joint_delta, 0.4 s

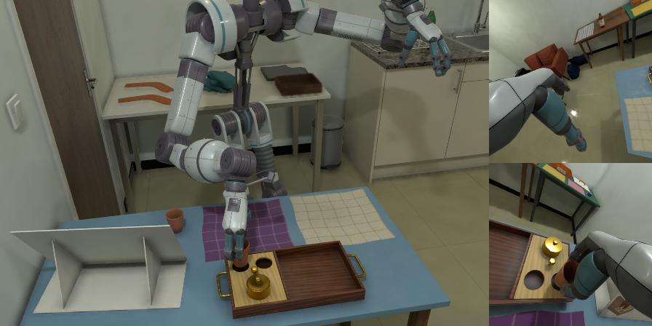R joints 22 33 2 98 5 -87 48, 648 -548 114, -1 1 -100, 64 -77 -1, 51, tips 21 18 153, 30 89 155, 6 89 155. L joints 79 43 -46 111 54 -101 49, 688 190 507, 0 0 -100, -100 0 0, 119, tips 22 14 152, 30 -130 154, 6 -130 154. Torso joints 560. Base. Camera 1432 -1080 944, -70 51 -50, 60 80 -4

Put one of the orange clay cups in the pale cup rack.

R509501489489493489495485t500513499i500492498m500495499 B500500500
